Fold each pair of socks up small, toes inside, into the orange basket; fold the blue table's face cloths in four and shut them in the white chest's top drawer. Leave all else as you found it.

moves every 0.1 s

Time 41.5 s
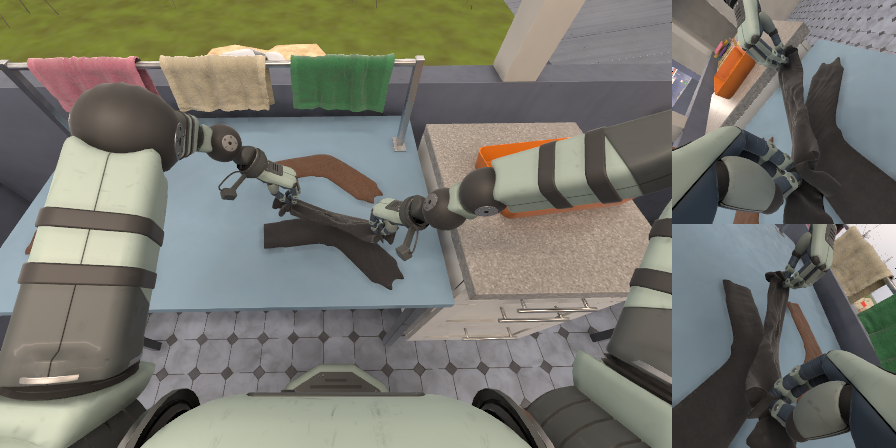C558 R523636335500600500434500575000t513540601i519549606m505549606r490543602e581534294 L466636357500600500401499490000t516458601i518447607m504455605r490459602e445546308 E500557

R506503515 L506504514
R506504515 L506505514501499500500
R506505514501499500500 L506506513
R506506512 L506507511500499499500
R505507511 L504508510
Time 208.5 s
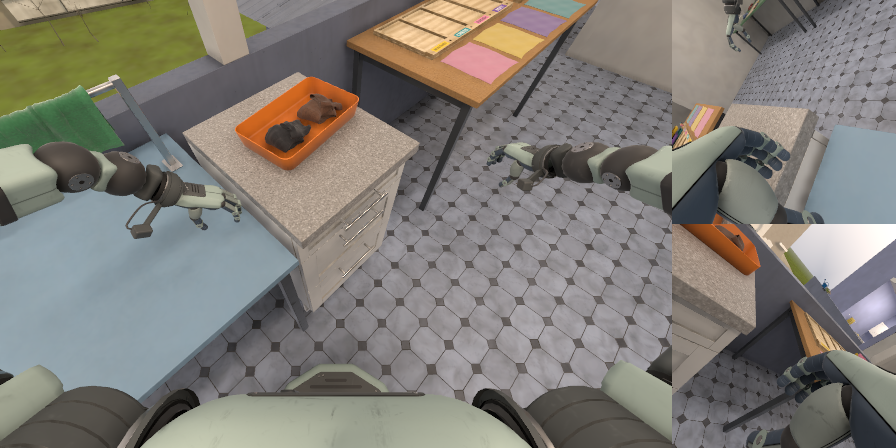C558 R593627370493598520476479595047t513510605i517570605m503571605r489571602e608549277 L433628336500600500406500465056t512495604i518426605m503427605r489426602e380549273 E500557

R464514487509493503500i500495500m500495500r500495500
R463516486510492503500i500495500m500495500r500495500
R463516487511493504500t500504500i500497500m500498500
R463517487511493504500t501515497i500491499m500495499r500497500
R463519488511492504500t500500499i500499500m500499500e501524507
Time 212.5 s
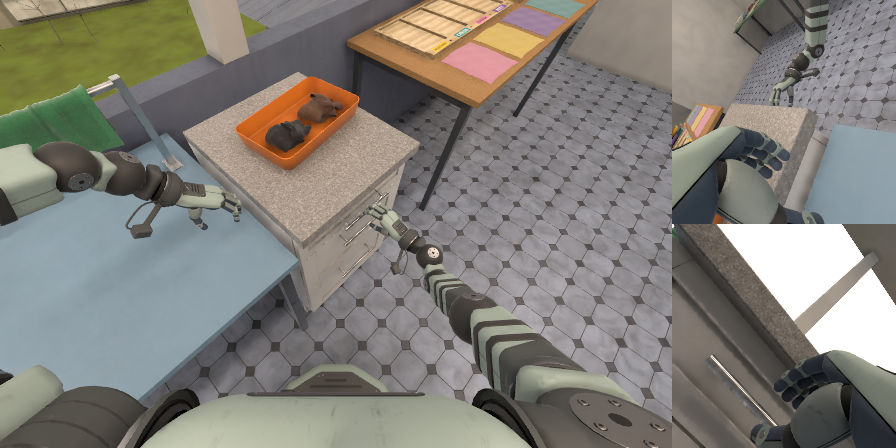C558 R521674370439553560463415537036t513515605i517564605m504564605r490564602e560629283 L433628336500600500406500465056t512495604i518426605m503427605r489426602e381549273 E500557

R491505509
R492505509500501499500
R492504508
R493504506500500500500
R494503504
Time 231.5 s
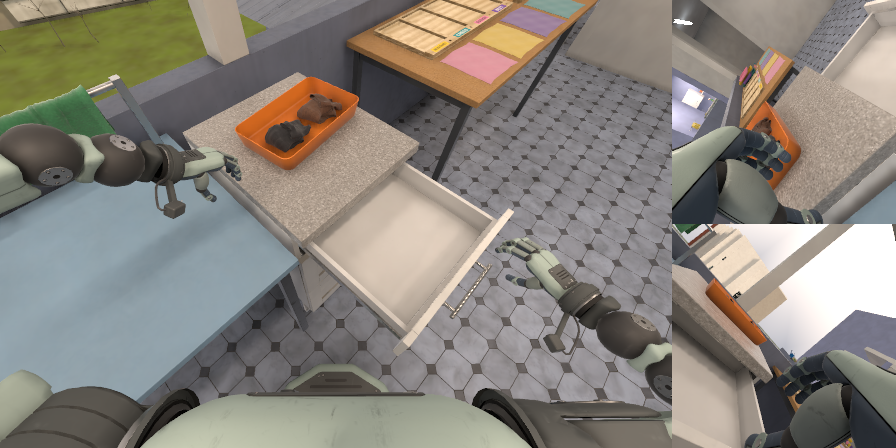C558 R585632315474581553466441573051t513507605i518571605m503571605r489572602e621555242 L440608345505599514440514421051t512493604i518429605m503428605r489428602e379546268 E500557

R478464532493510497500e492470500 L505484505503488498500
R476464534493510497500e492475502 L505484505503488498500
R475465534493510498500e494484502 L505484505503488498500
R475468532493510498500e500500499 L505485506502489498500
R482474523495508497500e506516494 L504489504502491499500
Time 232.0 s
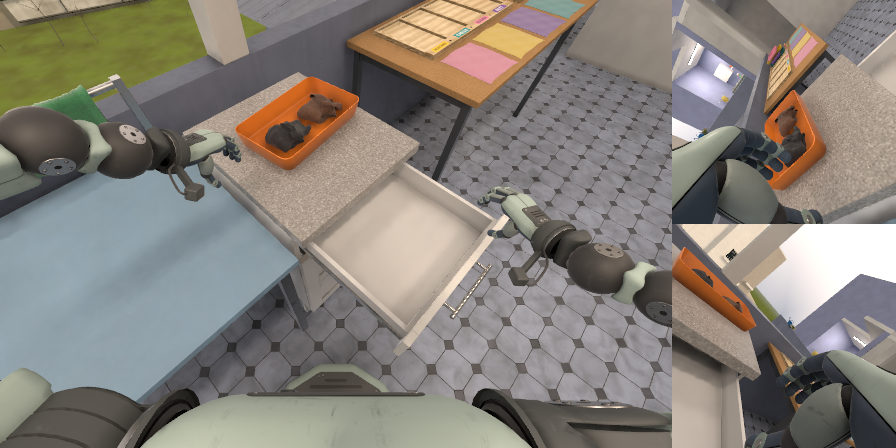C558 R572615333487588546478453585051t513507605i518571605m503571605r489572602e618545242 L443600349505598519459520411051t512493604i518429605m503428605r489428602e382540269 E500557

R490481515497506498500e511536492 L503492502502494500500
R492486510497504499500e512549497 L503493501501495499500
R491487510497503499500e509553508 L503493501501495499500
R490486511497504498500 L502493502501495499500
R485483513496504499500 L503491503502494499500
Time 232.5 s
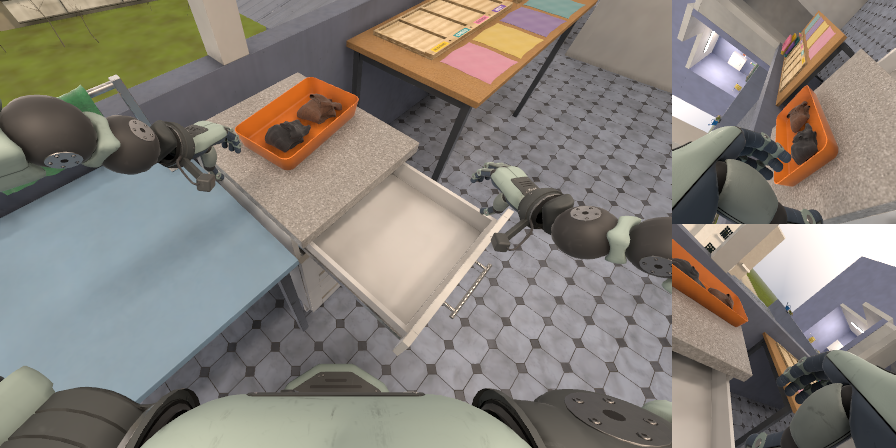C558 R567607340492590542485457589051t513507605i518571605m503571605r489572602e623568244 L444596350504597522468522408051t512493604i518429605m503428605r489428602e385537271 E500557

R481479516496505499500 L503489504502492499500
R479476517496505499500e479524568 L503488504502490499500
R476474516495505498500e475500570 L504488504502490498500
R477475514496505498500e475479557 L504488503502491498500
R478478512497505499500e479464540 L503490502502492499500
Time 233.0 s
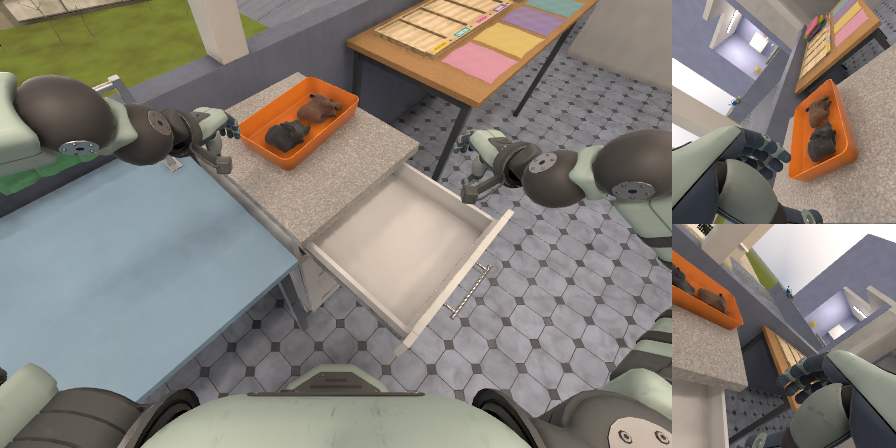C558 R556595348497593535492464593052t513507605i518571605m503571605r489572602e613576275 L446591353502597526485526405051t512493604i518429605m503428605r489428602e391530273 E500557

R480480510497504499500e481455528 L503490502502493499500
R480480510497504499500e479450522 L504490502502493499500
R479480510497504500500e477453518 L503490503502493499500
R479481510497504500500e475459516 L503491503502493499500
R483485508498503499500e479470512 L503492502502494499500
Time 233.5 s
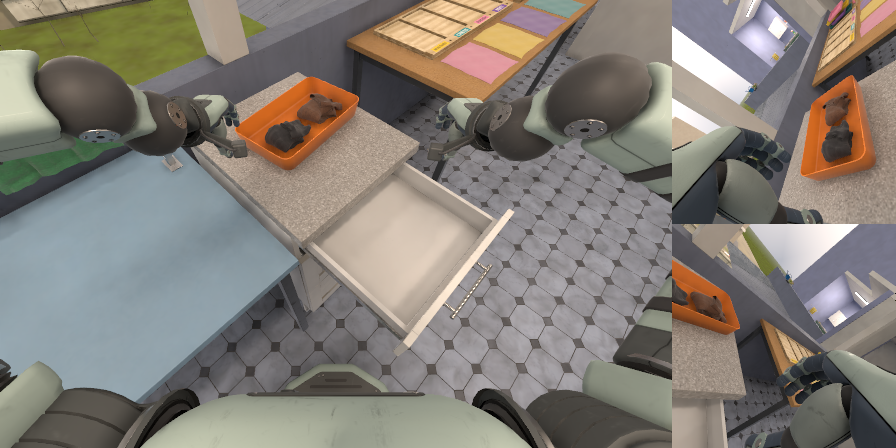C558 R545585354500595530499470595052t513507605i518571605m503571605r489572602e602552286 L448586355500596529498529404051t512493604i518429605m503428605r489428602e398525275 E500557

R491492503499502499500e488484506
L501498499500499500500
R500499498
hold
hold
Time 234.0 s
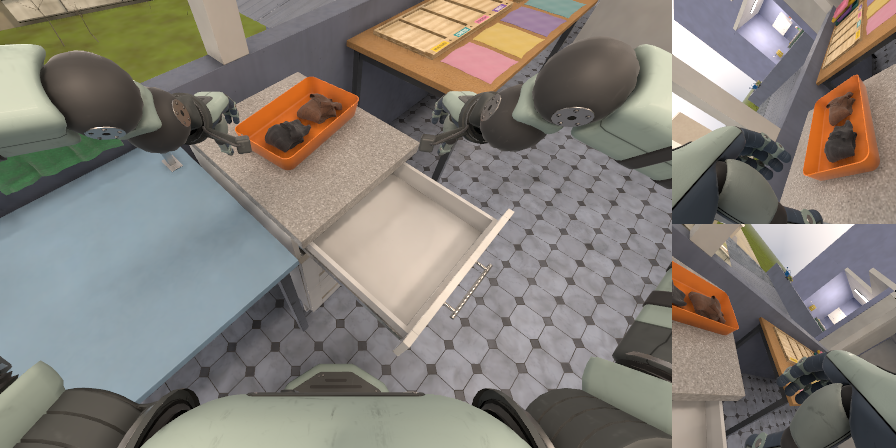C558 R544584355501596529500471596052t513507605i518571605m503571605r489572602e599547288 L448585355500596530500530404051t512493604i518429605m503428605r489428602e399523276 E500557

hold
hold
L500500499
hold
hold
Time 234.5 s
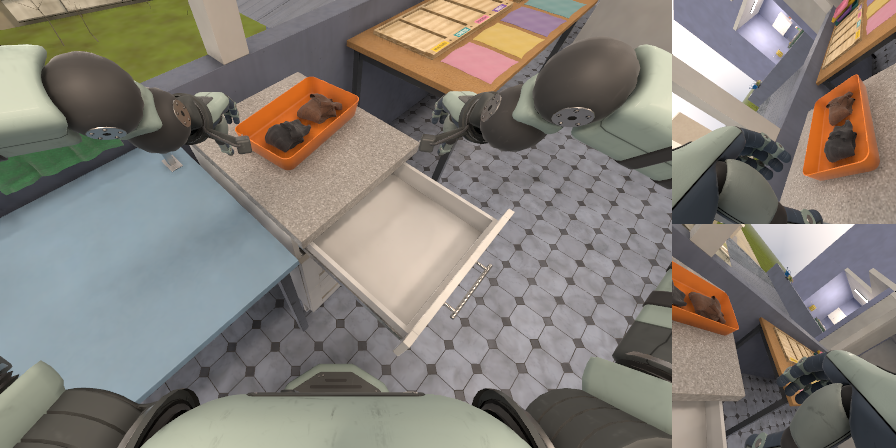C558 R544584355501596529500471596052t513507605i518571605m503571605r489572602e599547288 L448585355500596530500530404051t512493604i518429605m503428605r489428602e399523276 E500557

L500500498
B501501504
B504503512
B508506524
B513509536
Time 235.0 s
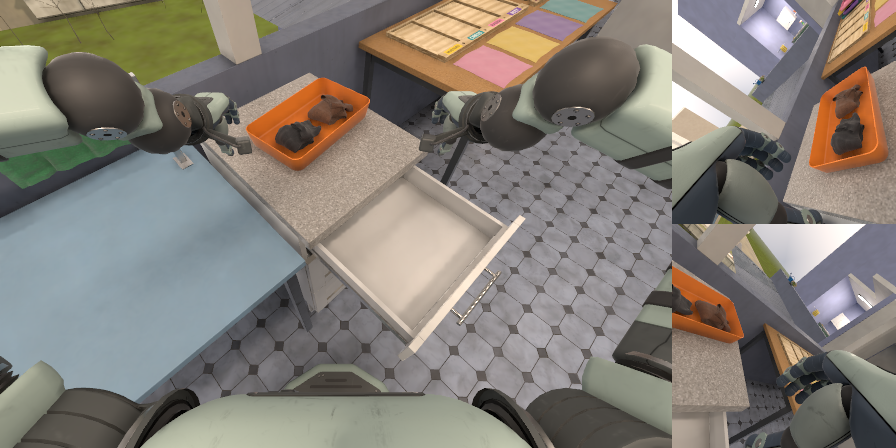C557 R543584355501596530500470596052t513507605i518571605m503571605r489572602e599548287 L448585356500595530500530405051t512493604i518429605m503428605r489428602e400523277 E500557

R497500501500500500500 B516512546
B519514555
B521517563
B523518570
B525520575
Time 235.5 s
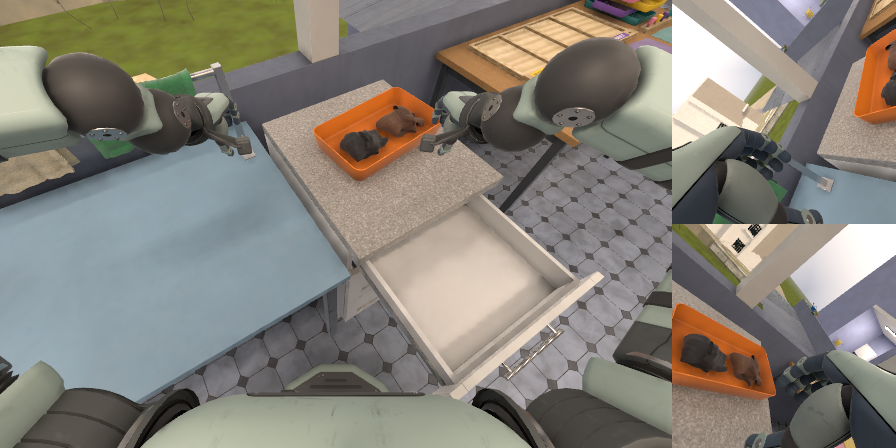C558 R544584355501596530500470596052t513507605i518571605m503571605r489572602e601548283 L448585355500596530500530404051t512493604i518429605m503428605r489428602e401523277 E500557

B526521579
B526521579
B526521579
B525520576
B524519572
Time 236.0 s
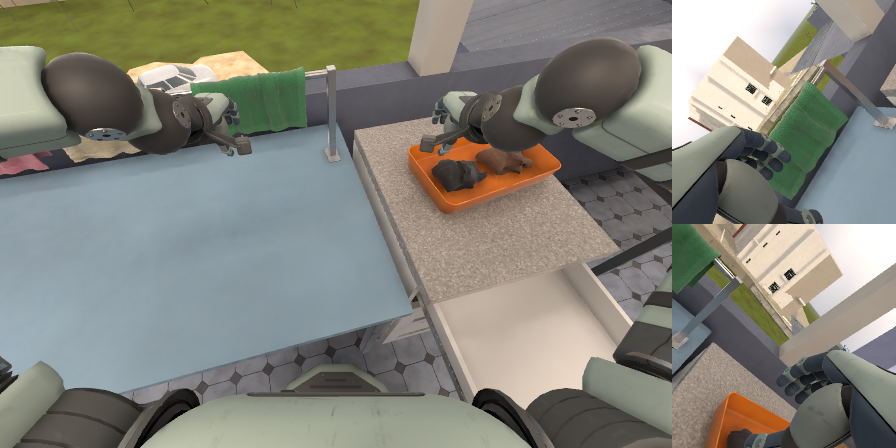C558 R544584354501596529500471596052t513507605i518571605m503571605r489572602e602547283 L448585355500596529500529404051t512493604i518429605m503428605r489428602e402523276 E500557

B522518567
B520516560
B517513552
B514510542
B511508531
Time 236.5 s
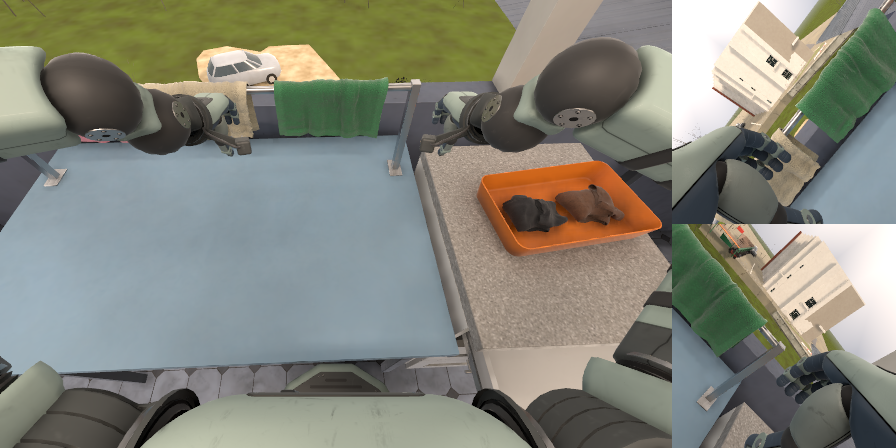C558 R544584354501596529500471596052t513507605i518571605m503571605r489572602e601547285 L448585355500596530500530404051t512493604i518429605m503428605r489428602e401523276 E500557

B507505520
B503502509
hold
hold
hold
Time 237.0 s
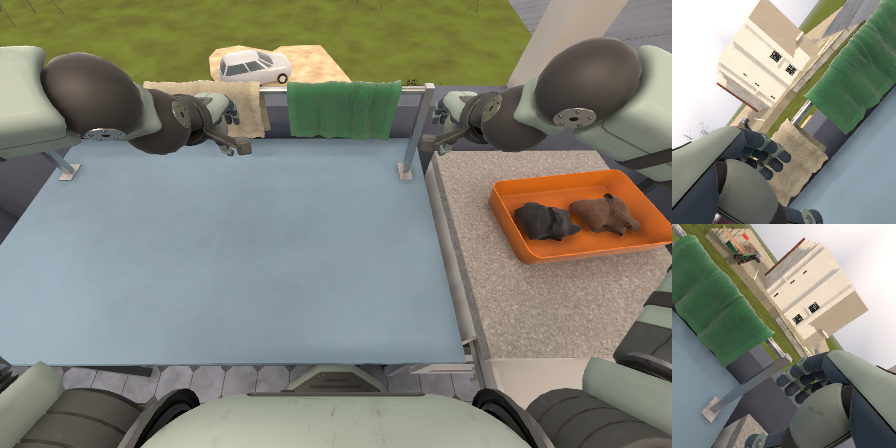C558 R544584355501595530500470595052t513507605i518571605m503571605r489572602e599547288 L448585355500595530500530405051t512493604i518429605m503428605r489428602e399523276 E500557

hold
hold
hold
hold
hold
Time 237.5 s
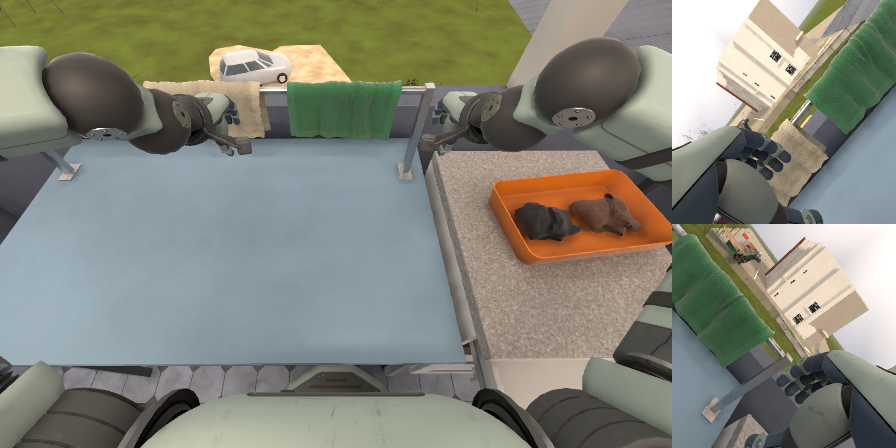C558 R544584355501596529500471596052t513507605i518571605m503571605r489572602e599548288 L448585355500596530500530404051t512493604i518429605m503428605r489428602e399523276 E500557

hold
R496497505501500500500e496496502 L506497505
R492495512503500500500e492492504 L511495513
R491494518504500500500e490490505 L515494518
R490495520505500500500e489490505 L516493521
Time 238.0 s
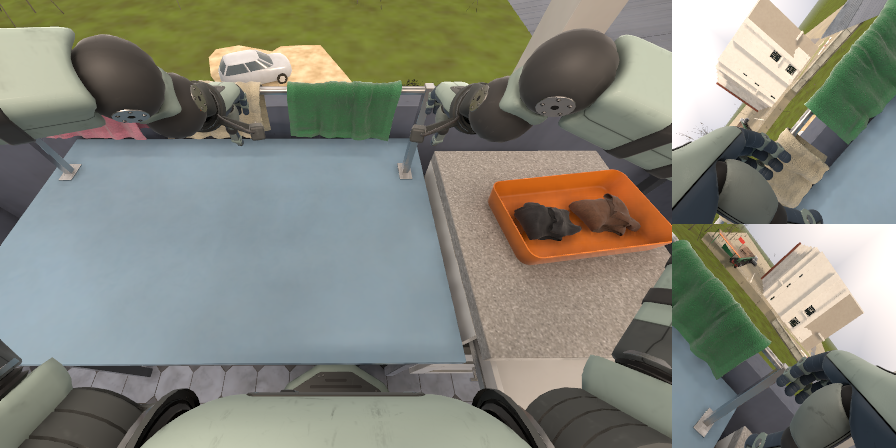C558 R541582361501594533500467594052t513507605i518571605m503571605r489572602e597545289 L453583361500596529500529404051t512493604i518429605m503428605r489428602e404522279 E500557

R489495521505501500500e487490506 L517493523
R488495522505501500500e486492508 L518493524
R488496525506500500500e486497510 L518494526
R488497526506500500500 L517495528
R489498527506500501500 L517497529
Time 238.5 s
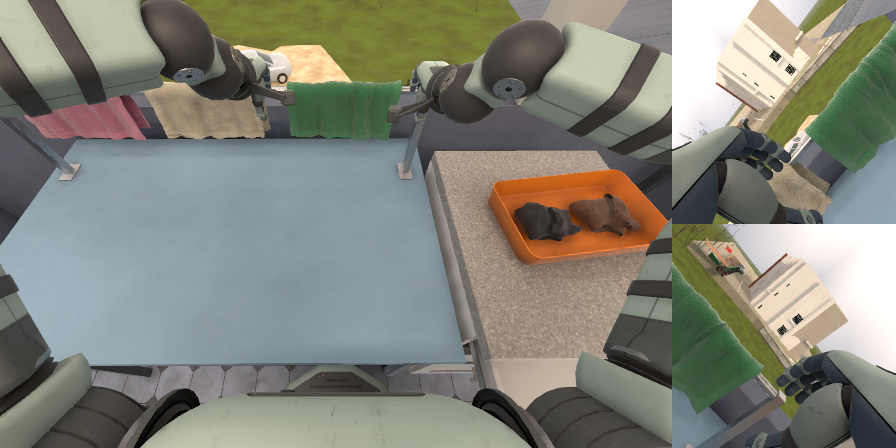C558 R534580375501591542501458591052t513507605i518571605m503571605r489572602e589541293 L462580376500596529500529404051t512493604i518429605m503428605r489428602e416522288 E500557

R489499527506500501500 L517497530
R489500526506500500500 L516498530500500500500
R490501526506500500500 L514499530499500500500
R491503526505500500500 L512500529498500500500
R492503525505500500500 L511501529497501500500
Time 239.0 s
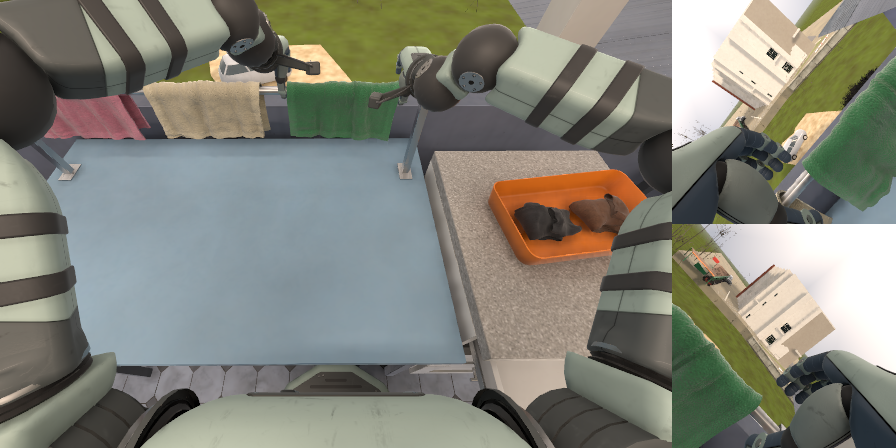C558 R529581390501586551501449586052t513507605i518571605m503571605r489572602e582544299 L470580392500596527499527404051t512493604i518429605m503428605r489428602e431527297 E500557

R492505523505500500500 L510502528497500500500
R493506521504500500500e488512510 L508503526497500500500
R495506518503500500500 L506503522498500500500
R496505515503500500500 L505502518499500499500
R497502508 L502501509
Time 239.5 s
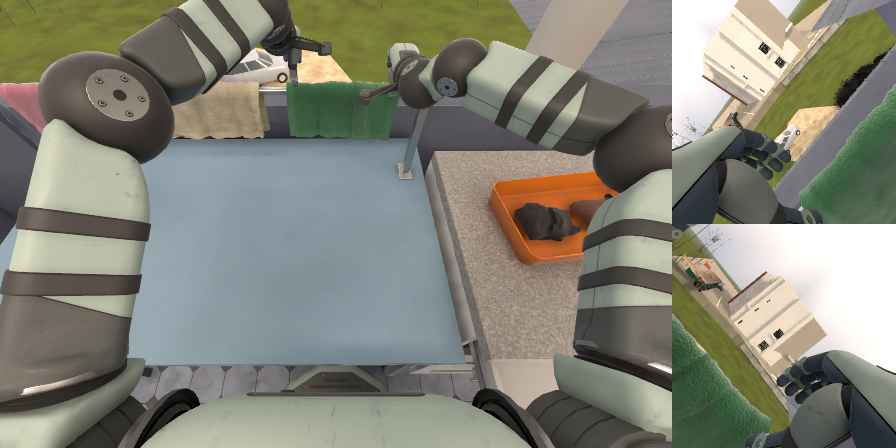C558 R527584401501583556501444583052t513507605i518571605m503571605r489572602e576548303 L474582405500598522499522402051t512493604i518429605m503428605r489428602e447537304 E500557

L500499501500500500500
hold
hold
hold
hold
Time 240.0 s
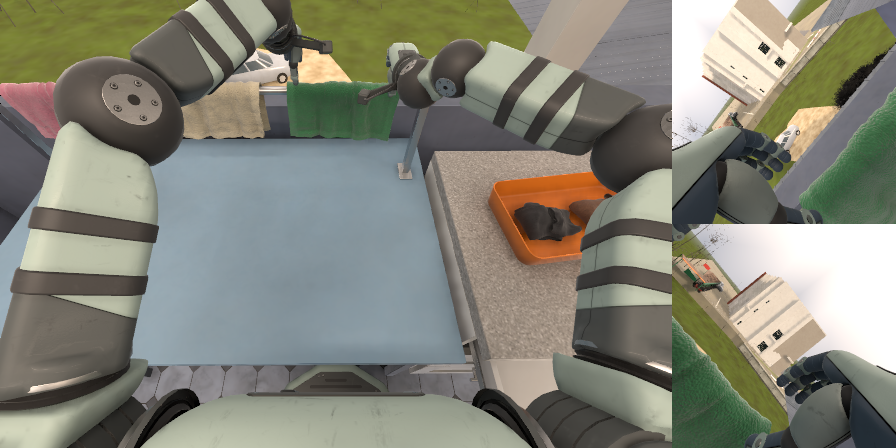C558 R526584401501583556501444583052t513507605i518571605m503571605r489572602e575549304 L474582405500598522499522402051t512493604i518429605m503428605r489428602e449538305 E500557

hold
L498500498
hold
L499499497
hold
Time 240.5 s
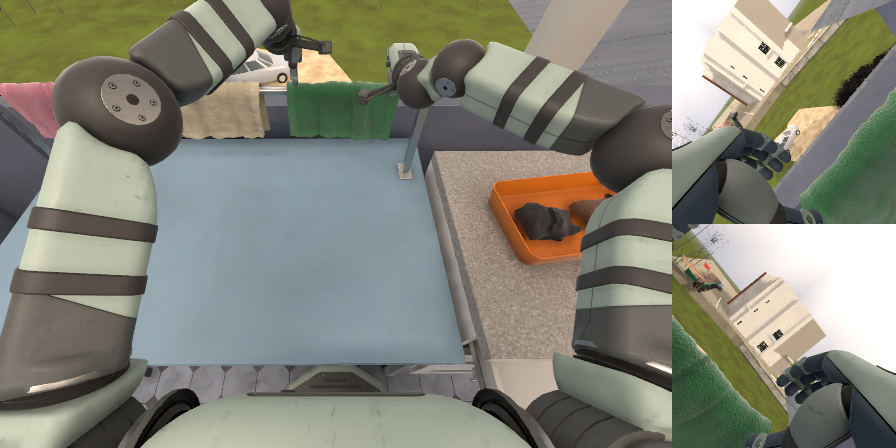C558 R526584401501583556501444583052t513507605i518571605m503571605r489572602e575549303 L474582405500598522499522402051t512493604i518429605m503428605r489428602e449538305 E500557

hold
R500502500t500497500i500504500m500503500r500503500 L499503499t500503500i500496500m500497500r500497500
R499504502t500493500i500507500m500507500r500506500 L498505501t500507500i500493500m500494500r500493500
R499507504i500507500r500506500 L498508503t500507500m500493500
R499508505 L499509503i500496500m500496500
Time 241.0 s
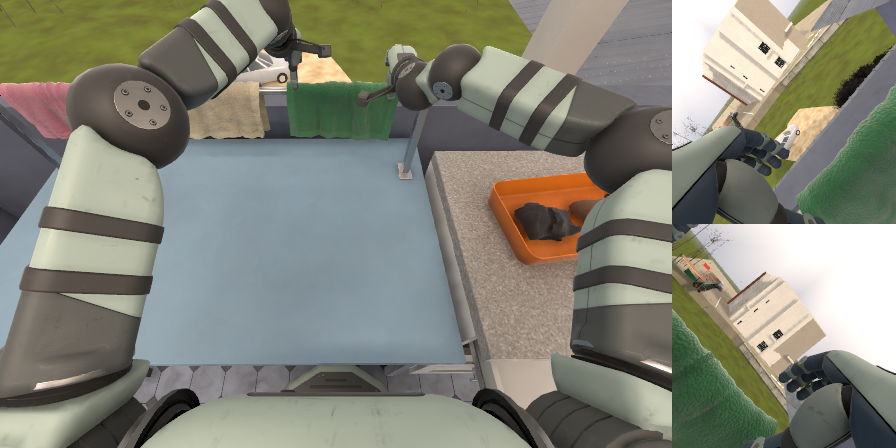C558 R526586403501583556501444583064t513501605i518578605m503578605r489578602e575549304 L474585407500598522499522402064t512499605i518423605m503422605r489422602e450540305 E500557

R499508505 L499510502
R499507504m500501500 L499510501
R499508504 L499511501
R500509505 L499511501
R500509506 L499512501
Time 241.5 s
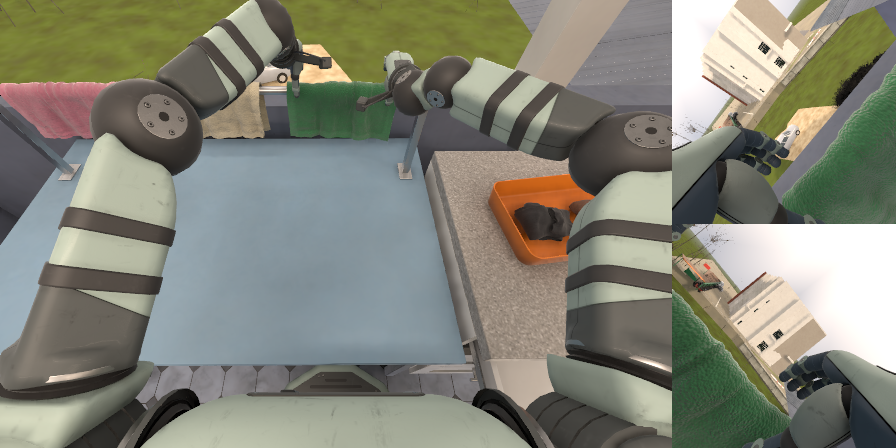C558 R526591406501583556501444583066t513500605i518579605m503579605r489578602e573552306 L474591409500598522499522402066t512500604i518422605m503422605r489421602e451544307 E500557

R499509505 L499512501
R499508504 L499511500
R500508504 L499510499
R500506503 L499508498
R500505502 L499507498
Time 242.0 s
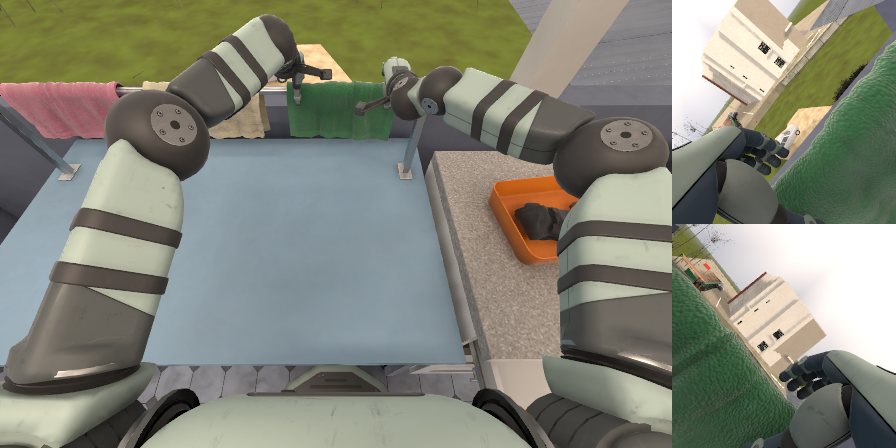C558 R526596409501583556501444583066t513500605i518579605m503579605r489578602e571555307 L474596410500598522499522402066t512500604i518422605m503422605r489421602e451548308 E500557

L499504497
R499501499
hold
hold
hold
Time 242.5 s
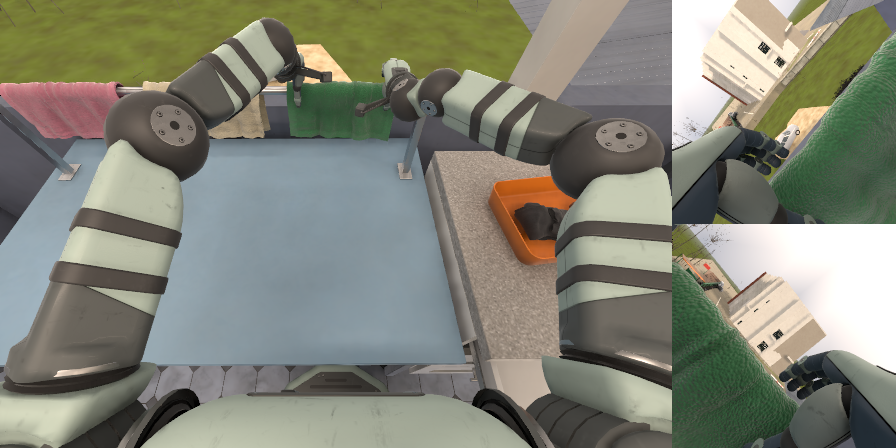C558 R526596409501583556501444583066t513500605i518579605m503579605r489578602e570555307 L474597410500598522499522402066t512500604i518422605m503422605r489421602e451548308 E500557

L499500498
hold
R499498498
hold
hold
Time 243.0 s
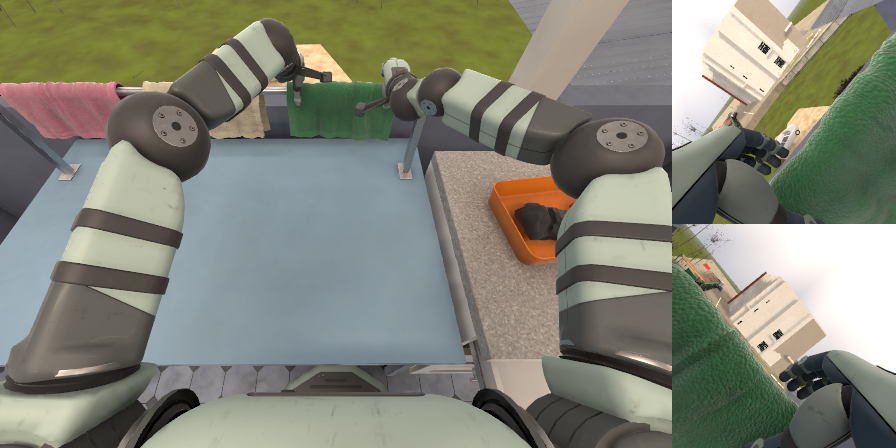C558 R526596409501583556501444583066t513500605i518579605m503579605r489578602e570555307 L474597410500598522499522402066t512500604i518422605m503422605r489421602e451548308 E500557

hold
Rt500503500i500496500m500496500r500496500 Lt500496500i500505500m500504500r500504500
Rt500505500i500495500m500495500r500494500 Lt500495500i500507500m500505500r500505500
Rt500505500i500495500m500495500r500494500 Lt500495500i500507500m500505500r500505500
Rt500505500i500495500m500495500r500494500 Lt500495500i500506500m500505500r500505500
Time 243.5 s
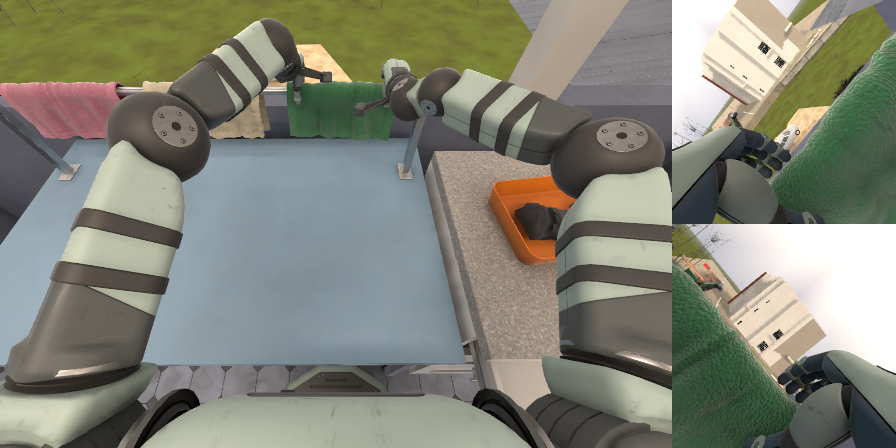C558 R526596409501583556501444583056t513505605i518574605m503574605r489573602e570555307 L474597410500598522499522402055t513495604i518429605m503427605r489426602e451548308 E500557

Rt500505500i500495500m500495500r500495500 Lt500495500i500506500m500505500r500505500
Rt500504500i500495500m500495500r500495500 Lt500495500i500506500m500505500r500505500
Rt500504500i500495500m500495500r500495500 Lt500495500i500505500m500505500r500505500
Rt500504500i500495500m500495500r500495500 Lt500495500i500505500m500505500r500505500
Rt500504500i500495500m500495500r500495500 Lt500496500i500505500m500505500r500505500
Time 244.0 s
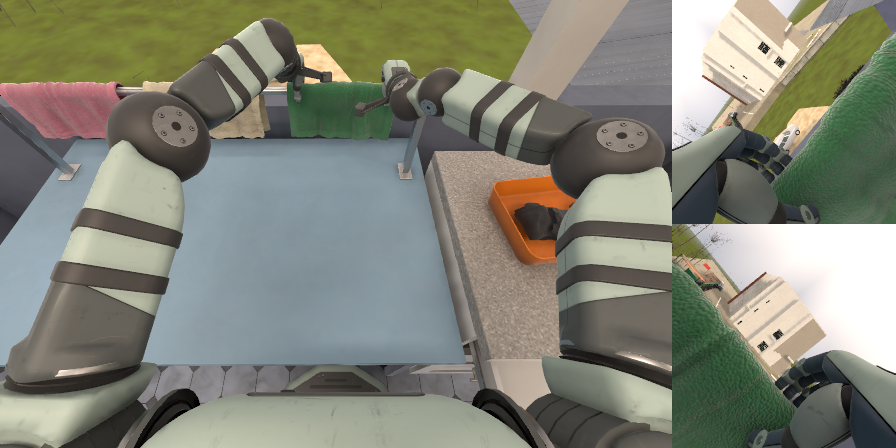C558 R526596409501583556501444583042t513511605i518566605m503566605r489565602e570555307 L474597410500598522499522402040t513488604i518437605m503435605r489434602e451548308 E500557

Rt500504500i500495500m500495500r500495500 Lt500496500i500504500m500505500r500505500
Rt500504500i500495500m500495500r500495500 Lt500496500i500504500m500505500r500505500
Rt500504500i500495500m500495500r500495500 Lt500496500i500504500m500505500r500505500
Rt500504500i500495500m500495500r500496500 Lt500496500i500504500m500505500r500505500
Rt500505500i500495500m500495500r500496500 Lt500496500i500504500m500505500r500505500
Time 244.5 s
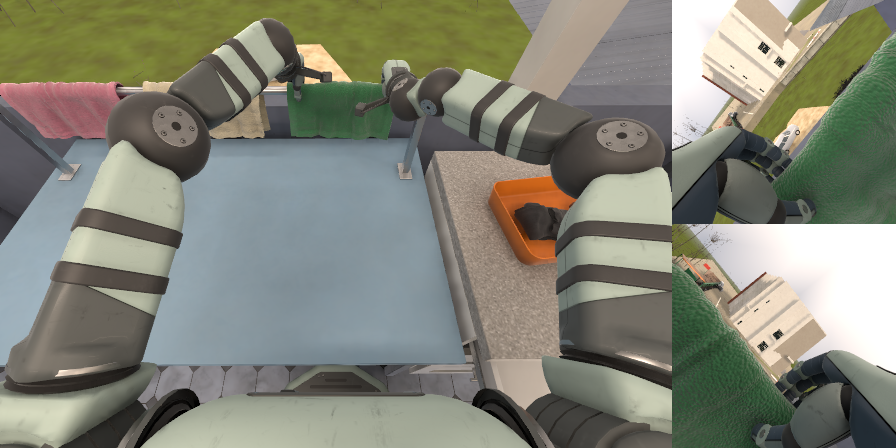C558 R526596409501583556501444583029t513517605i518558605m503558605r489558602e570555307 L474597410500598522499522402027t513483605i518443605m504442605r489442602e451548308 E500557

Rt500505500i500495500m500495500r500495500 Lt500495500i500504500m500505500r500505500
Rt500505500i500495500m500495500r500495500 Lt500495500i500504500m500505500r500505500
Rt500505500i500494500m500494500r500495500 Lt500495500i500505500m500505500r500505500
Rt500505500i500494500m500494500r500494500 Lt500494500i500505500m500506500r500505500
Rt500506499i500493499m500493499r500494499 Lt500497500i500506500m500506500r500506500
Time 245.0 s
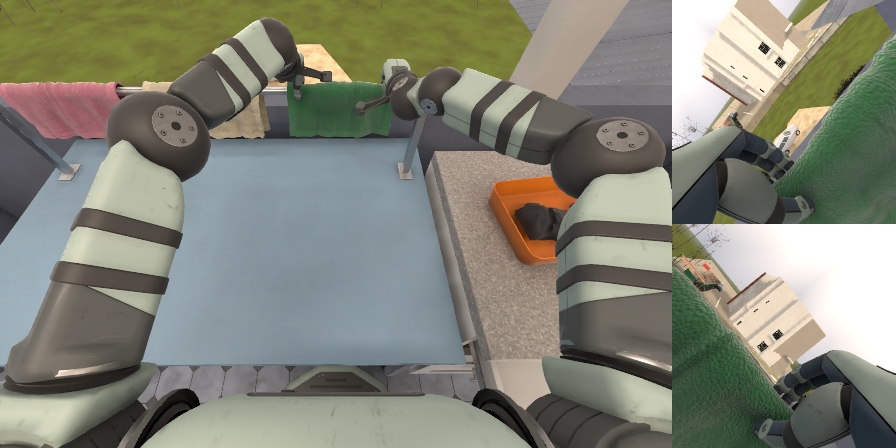C558 R526596409501583556501444583021t513520605i518554606m503554607r489554603e570555307 L474597410500598522499522402023t513481605i518446606m503446607r489446603e451548308 E500557

Rt500503500i499491499m500492499r501492499 Lt500497499i500507499m500505499r500507499
R500502497500500500500t500507498i499494498m500496498r501497499 Lm500502498r501508499
Rt501513497i499491497m500495497r501496499 Lt501488498m500505498r501504499
Rt501518496i499489496m500493497r500495498 Lt501483497i499508498m500506498r501505498
Rt501518495i499488496r500495498 Lt501480495i499510496m500507497r501506498
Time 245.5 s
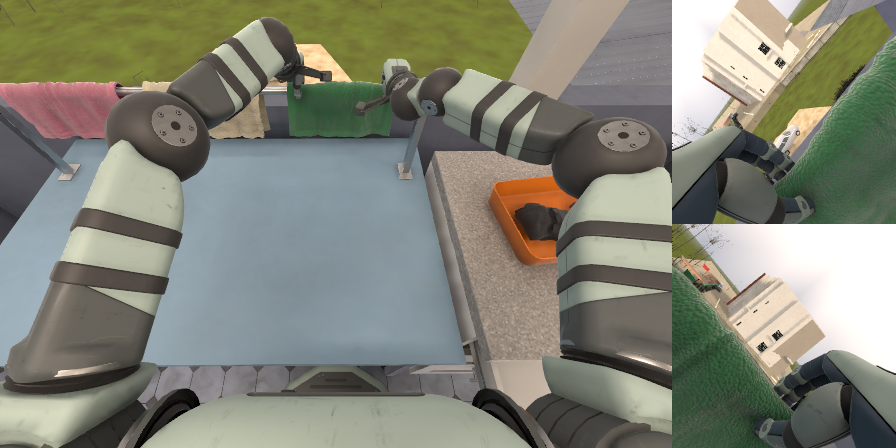C558 R526596409501582557501443582020t512521605i518553606m503553606r489554603e570555307 L474597410500598522499522402022t513481605i518447606m503447606r489448604e451548308 E500557

Lr501506498
Rm501492497
R500501497r501496498 Lm501507498
hold
hold
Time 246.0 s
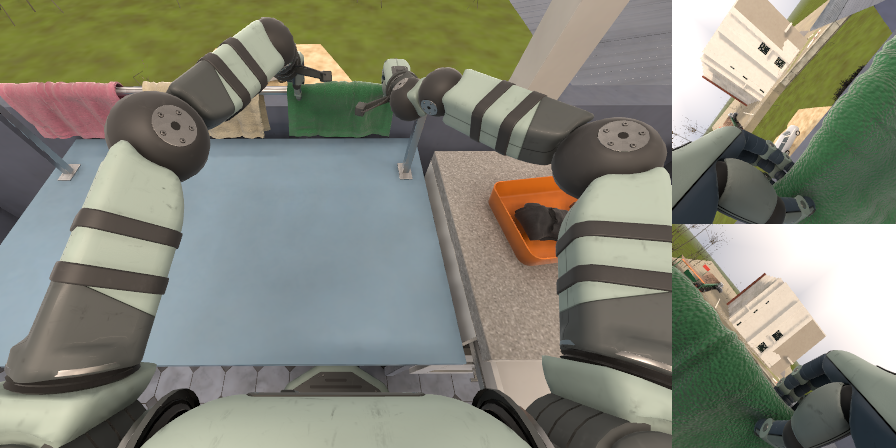C558 R526596409501582557501443582020t512521605i517553606m503553607r489554603e570555307 L474597410500598522499522402021t513481605i518447606m504447606r490448604e451548308 E500557

Rr500497499 Lr500505498
hold
Lm500507497
hold
hold
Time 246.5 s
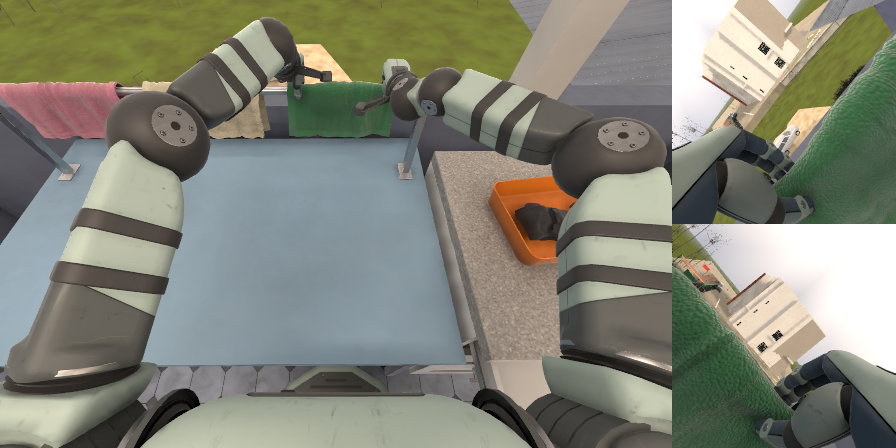C558 R526596409501582557501443582020t512521605i517553606m503553607r489554603e570555307 L474597410500598522499522402021t513481605i518447606m503447606r489447603e451548308 E500557

hold
hold
hold
hold
hold
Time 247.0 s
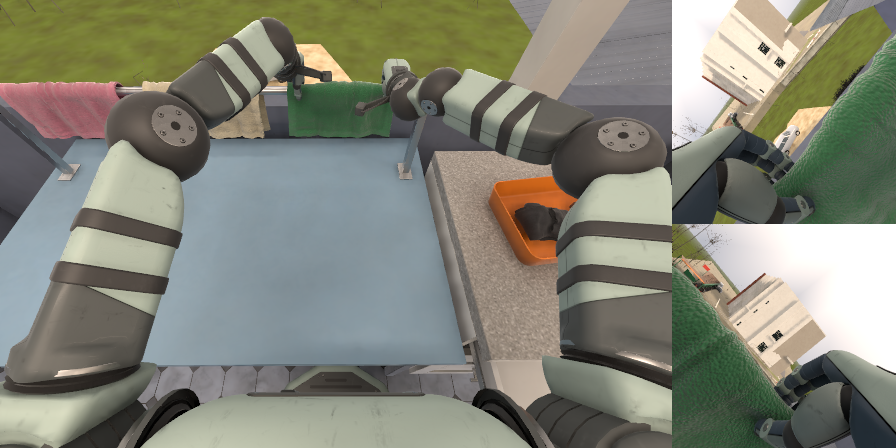C558 R526596409501582557501443582020t512521605i517553606m503553607r489554603e570555307 L474597410500598522499522402021t513481605i518447606m503447606r489447603e451548308 E500557

hold
hold
hold
hold
hold
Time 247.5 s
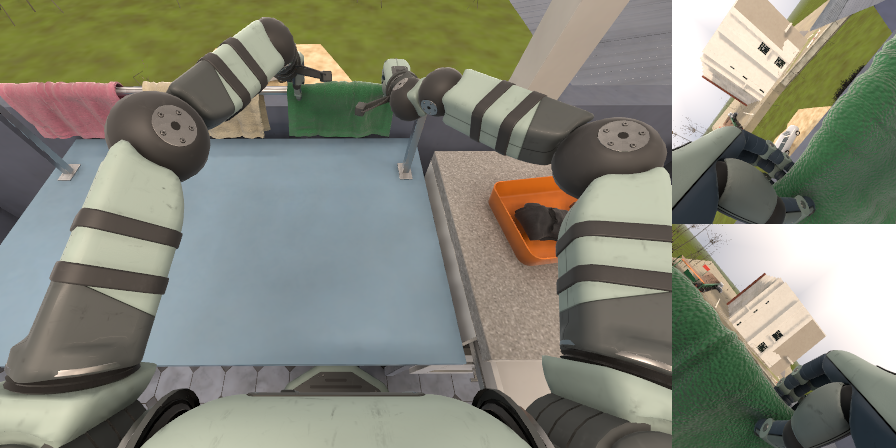C558 R526596409501582557501443582020t512521605i517553606m503553607r489554603e570555307 L474597410500598522499522402021t513481605i518447606m503447606r489447603e451548308 E500557

hold
hold
hold
hold
R500500496 L499499495
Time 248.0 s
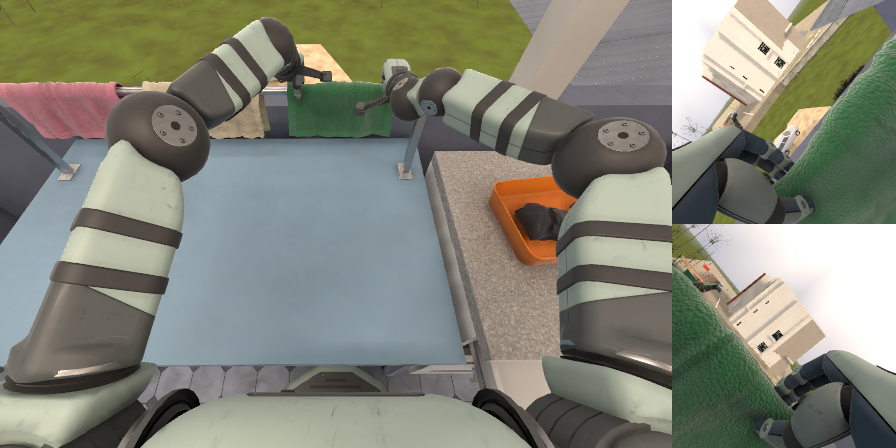C558 R526596409501582557501443582020t512521605i517553606m503553607r489554603e570555307 L474597410500598522499522402021t513481605i518447606m503447606r489447603e451548308 E500557

hold
R500499495 L499497495
R500498495
R500497495 L499496494
R500496494 L499495494
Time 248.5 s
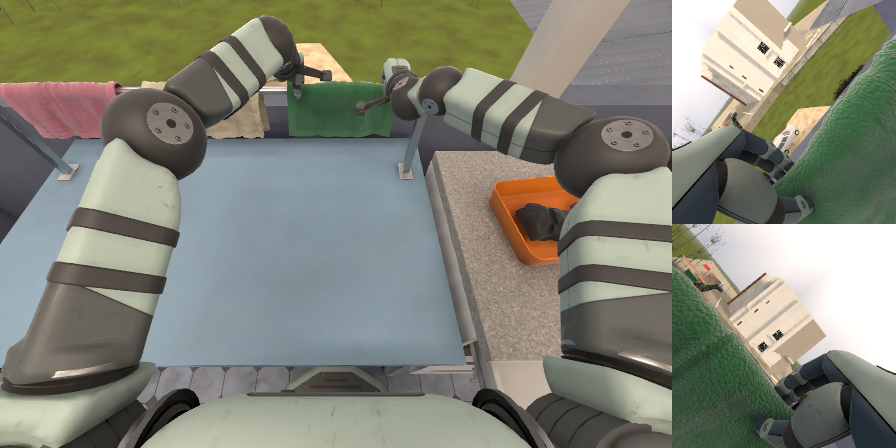C558 R526596408501583556501444583020t512521605i517553606m503553607r489554603e571554306 L474597409500598521499521402021t513481605i518447606m503447606r489447603e450547307 E500557

L499494494
R500496494
R500496494 L499493494
R500496494 L499493494
R500496494 L499493494
